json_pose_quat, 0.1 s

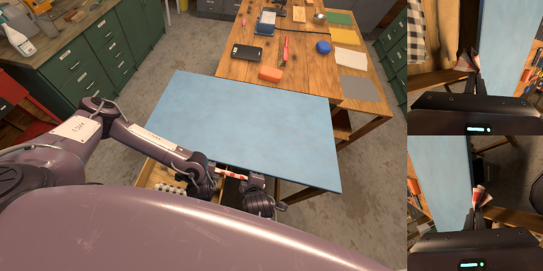R 352 -109 959, 61 -1 -79, -79 0 -61, 3. L 352 58 959, 61 0 -79, 79 0 61, 3. Base. Camera 119 19 1618, 50 14 -86, 27 -96 0
{"right": {"position": [0.352, -0.109, 0.959], "rotation": [0.227, -0.666, 0.671, -0.231], "gripper": 0.003}, "left": {"position": [0.352, 0.058, 0.959], "rotation": [0.229, 0.671, 0.668, 0.228], "gripper": 0.003}, "base": [0.000, 0.000, 0.000]}

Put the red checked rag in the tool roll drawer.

{"right": {"position": [0.352, -0.110, 0.959], "rotation": [0.227, -0.667, 0.672, -0.231], "gripper": 0.000}, "left": {"position": [0.353, 0.057, 0.959], "rotation": [0.228, 0.671, 0.668, 0.228], "gripper": 0.000}, "base": [-0.006, 0.055, -0.002]}
